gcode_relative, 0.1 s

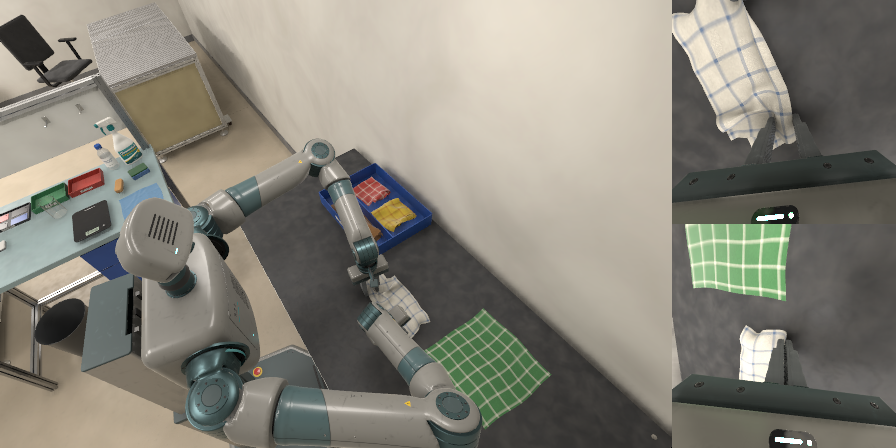R 539 -104 25, 39 7 -92, -90 -16 -39, 2. L 509 87 14, 1 0 -100, -100 0 -1, 32. Base. Camera 320 -497 1150, 12 63 -77, 93 -35 -13

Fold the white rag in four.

T1 G91 G1 X0.0 Y0.0 Z0.0 A0.0 B0.0 C0.0 S0.0
T2 G91 G1 X-0.9 Y-0.1 Z0.0 A0.0 B0.0 C0.0 S27.0
